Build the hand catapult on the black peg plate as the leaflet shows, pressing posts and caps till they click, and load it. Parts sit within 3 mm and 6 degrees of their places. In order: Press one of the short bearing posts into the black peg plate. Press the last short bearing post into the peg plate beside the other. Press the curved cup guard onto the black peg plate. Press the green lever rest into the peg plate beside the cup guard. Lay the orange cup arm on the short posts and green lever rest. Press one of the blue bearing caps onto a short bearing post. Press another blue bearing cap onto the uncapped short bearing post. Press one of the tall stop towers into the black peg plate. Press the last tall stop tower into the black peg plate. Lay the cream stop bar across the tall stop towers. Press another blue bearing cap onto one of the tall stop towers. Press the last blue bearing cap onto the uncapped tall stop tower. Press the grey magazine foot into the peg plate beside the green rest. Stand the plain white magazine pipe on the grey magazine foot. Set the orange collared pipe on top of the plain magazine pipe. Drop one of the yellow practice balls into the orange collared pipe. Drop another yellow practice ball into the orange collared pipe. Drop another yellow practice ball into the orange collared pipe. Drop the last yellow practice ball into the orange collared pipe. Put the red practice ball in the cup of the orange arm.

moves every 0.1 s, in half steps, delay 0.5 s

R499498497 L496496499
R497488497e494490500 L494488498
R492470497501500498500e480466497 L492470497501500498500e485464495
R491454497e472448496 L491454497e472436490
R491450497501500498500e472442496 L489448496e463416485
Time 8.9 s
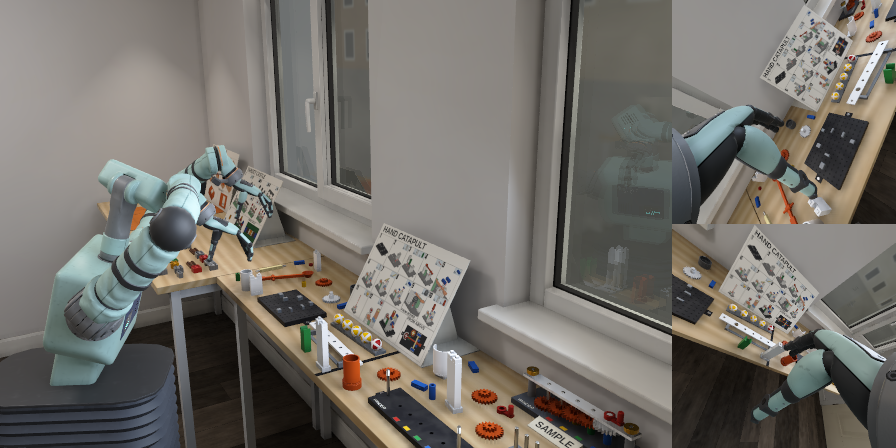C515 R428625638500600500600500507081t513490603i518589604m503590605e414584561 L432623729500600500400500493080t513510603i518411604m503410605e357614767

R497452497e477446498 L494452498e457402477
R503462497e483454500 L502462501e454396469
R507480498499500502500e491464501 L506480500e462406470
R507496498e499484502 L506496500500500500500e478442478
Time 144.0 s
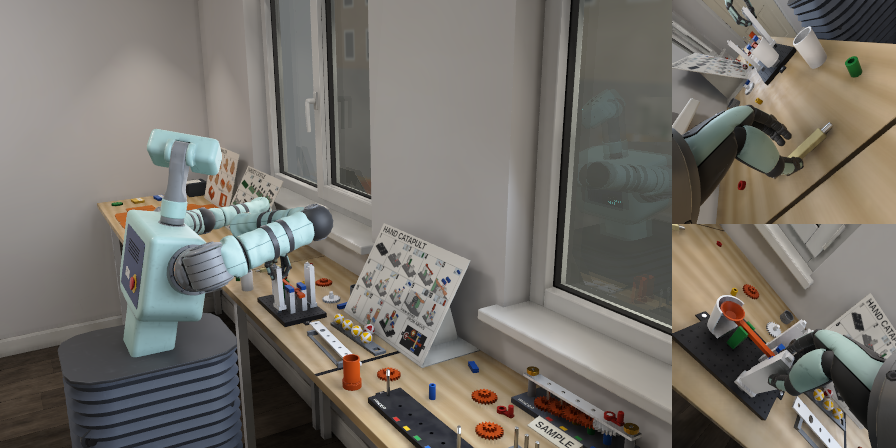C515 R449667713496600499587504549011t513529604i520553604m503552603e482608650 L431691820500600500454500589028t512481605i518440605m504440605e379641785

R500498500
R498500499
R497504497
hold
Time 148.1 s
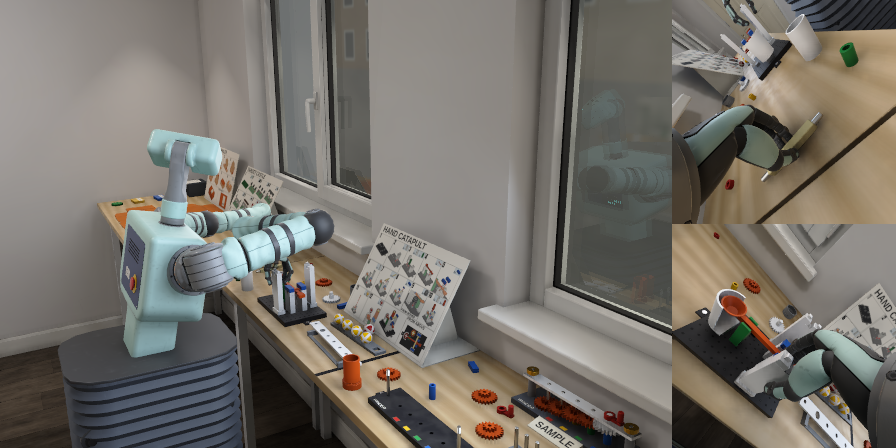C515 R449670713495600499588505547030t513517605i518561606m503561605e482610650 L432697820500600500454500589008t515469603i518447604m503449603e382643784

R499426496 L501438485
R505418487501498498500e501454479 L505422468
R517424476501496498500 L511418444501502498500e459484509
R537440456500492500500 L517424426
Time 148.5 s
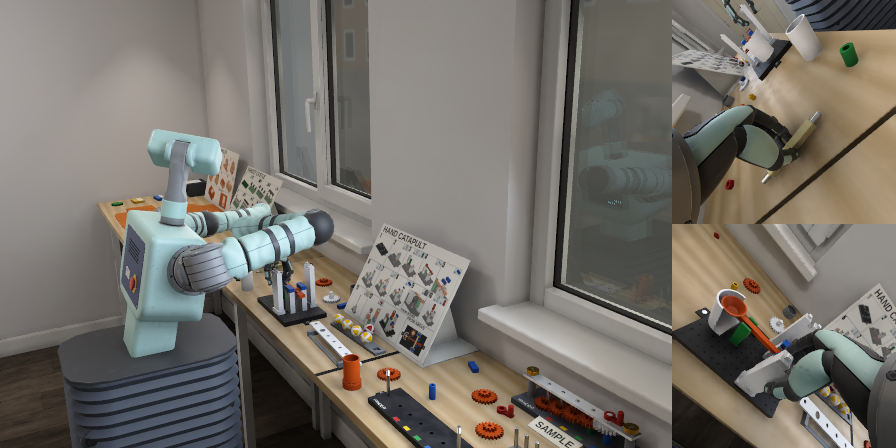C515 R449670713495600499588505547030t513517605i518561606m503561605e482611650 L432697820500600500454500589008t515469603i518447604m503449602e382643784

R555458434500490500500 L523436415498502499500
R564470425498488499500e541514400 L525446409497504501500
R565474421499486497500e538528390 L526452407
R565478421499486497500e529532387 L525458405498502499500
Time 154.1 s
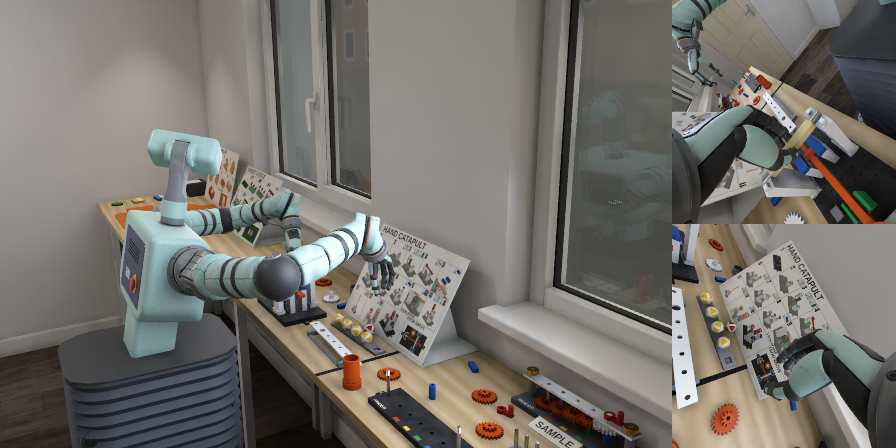C515 R522645629500600500554500584030t512518605i518561606m503561605e466607550 L461662719496600501468498595008t515469603i518447605m503449602e399639779

R541486491513520500500 L498502499t500501500m500499500
R557502488517528500500 Lt500501500i500498500m500498500
R562514486518532498500 Lt500502500i500497500m500497500
R564520486518532496500 L497498501t500507500i500494500m500494500
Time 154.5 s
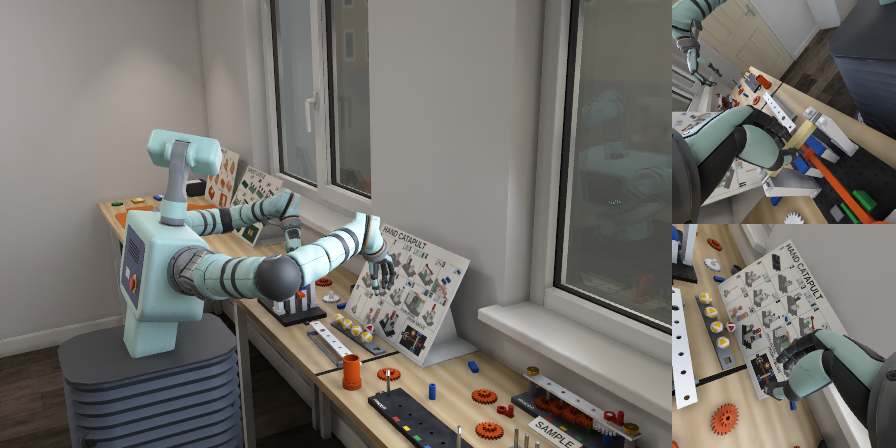C515 R524644628500600501556500583030t512518605i518561606m503561605e467607551 L461662719496600501468498595008t514469604i518447605m503449603e399639779

R564524486518532496500 Lt499510500i500495500m500494501
R562528486519532494500 Li500497501m500496502
R562534486518534491500 L498492499m501498502
R562538487516534491500 L497484497t499502500i499500500m501499501
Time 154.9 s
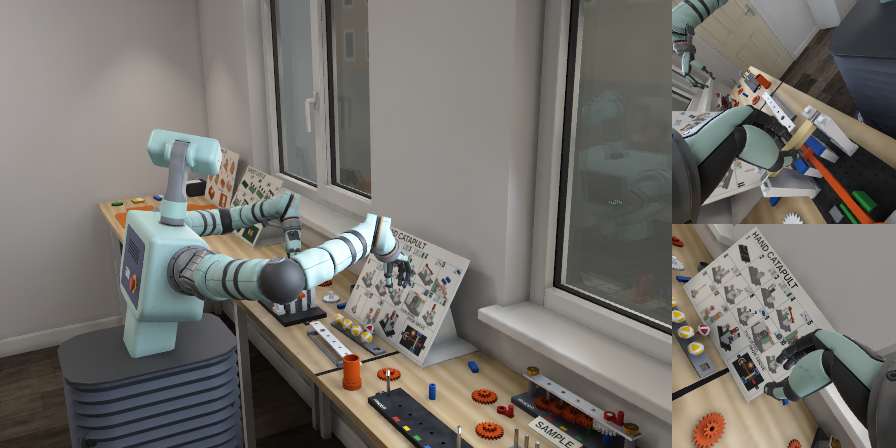C515 R536644626501599512571491570030t512518605i518561606m503561605e469610551 L461663719496600501468498595013t515471604i518445605m503447603e399640779

R563544488516532491500 L497466501500498500500
R563552488517532489500 L494448511500494500500
R561562489515532488500 L489444532500484500500m500499500
R556572490513532488500 L482448551500474500500e459472522
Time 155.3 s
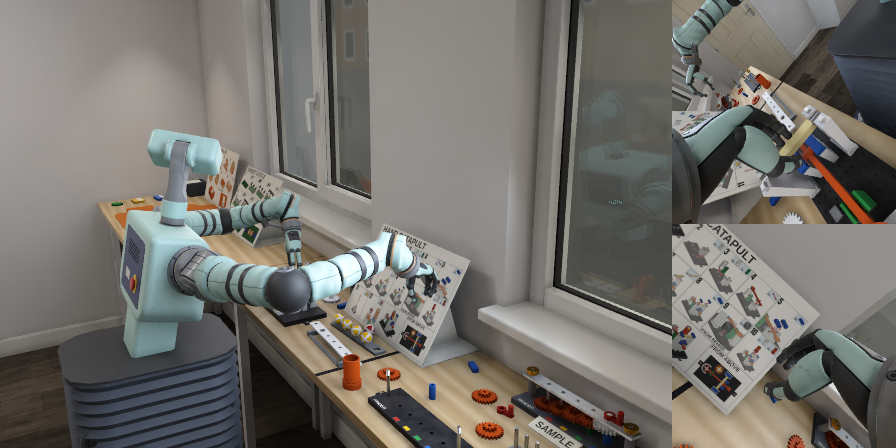C515 R551651624508596525585480549030t512518605i518561606m503561605e471616553 L461662719496600501468498595027t514480604i518440606m503441605e399639779

R548582491511526487500 L478458562498468499500
R538590494508520488500 L479470567498466499500
R528584499505514493500 L479476567501466498500
R521572505 L481478566503466499500
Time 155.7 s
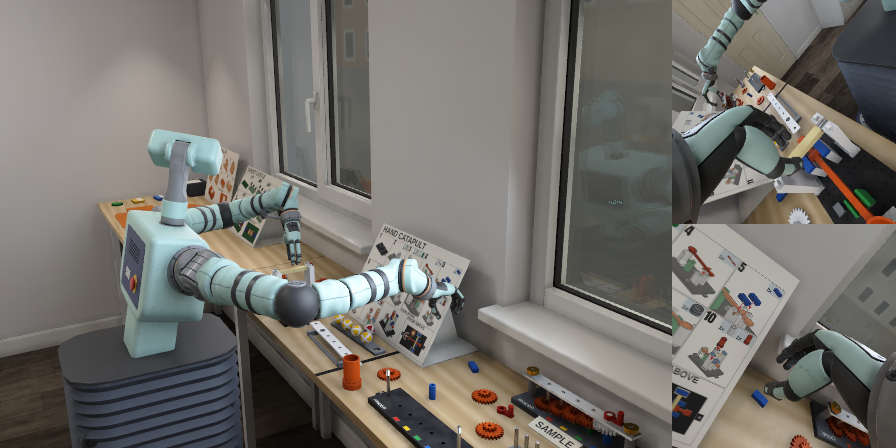C515 R566663621521592533592470524030t512518605i518561606m503561605e476626556 L460653722496600501462497592028t513481604i517440605m504441605e397633781

R520552509501502498500 L480482565500466500500
R518532510501502498500 L480484565500466500500
R508514507 L480486565501466498500
R501502504 L480488565501466498500
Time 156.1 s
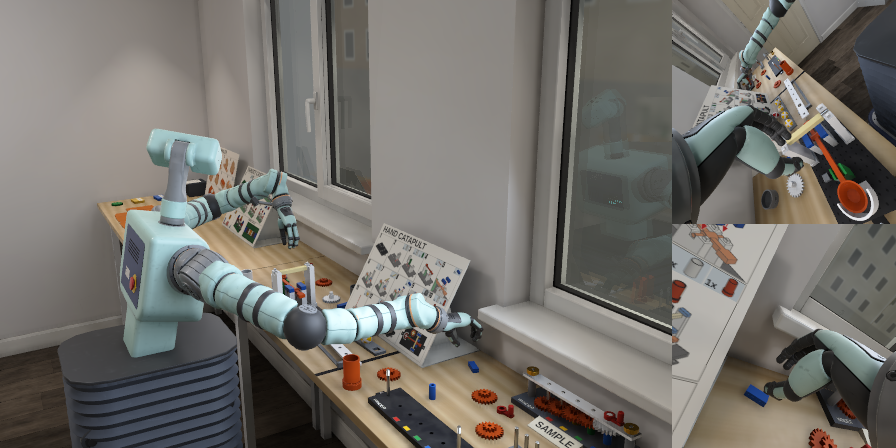C515 R575682620532588536593463507030t512518605i518561606m503561605e478643563 L456646737497600500439499579028t513481604i517440605m504440605e383627786

L478488564503466499500
R498496499 L478490564502466501500
L480492565500466500500
L482494564501466498500
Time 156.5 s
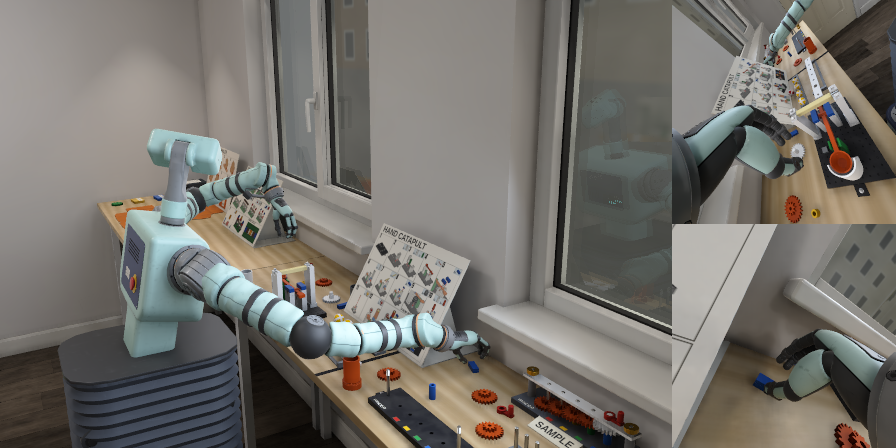C515 R580691622533587536593463506030t512518605i518561606m503561605e480649568 L452643751498600499420499561028t513481604i517440605m504440605e369622788

L480496563503466499500
L478498562503468499500
L480502557503470499500
L484506547502474501500
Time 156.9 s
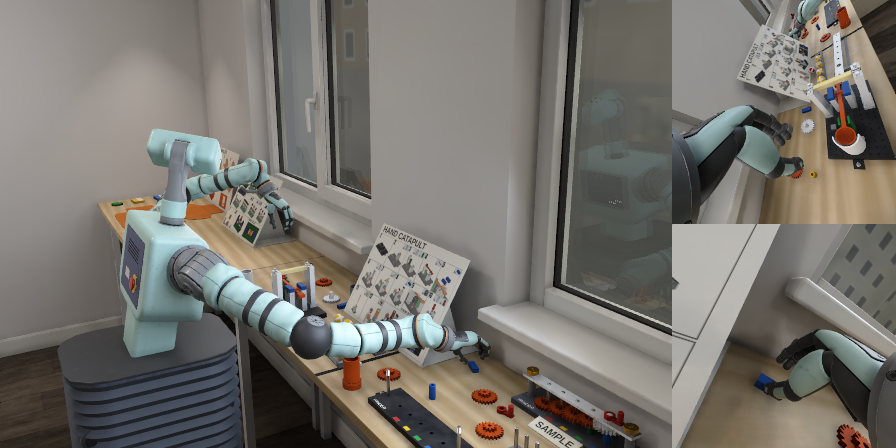C515 R580691622533587535592462506030t512518605i518561606m503561605e480649569 L447641766499600499407499537028t513481604i517440605m504440605e357616787

L490514530502484501500
L495520515500492500500
L496514505
hold
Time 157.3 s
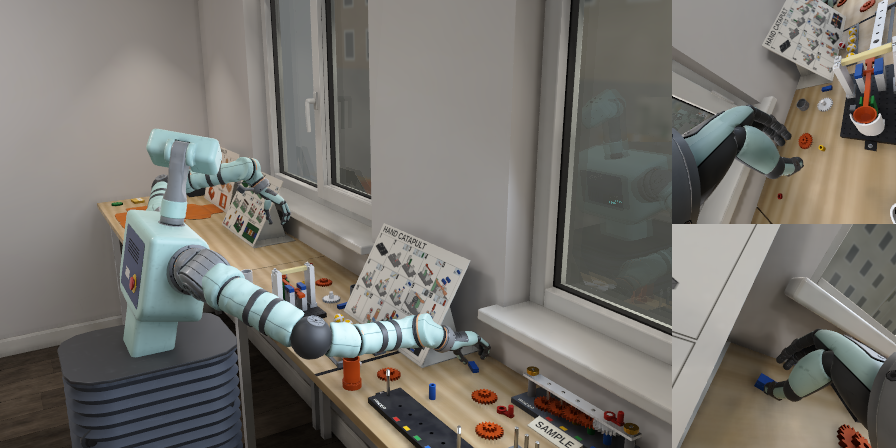C515 R580691622533587535592462506030t512518605i518561606m503561605e480649569 L444642780500600499401500513028t513481604i517440605m504440605e348610785

hold
hold
hold
R500504500493500514500
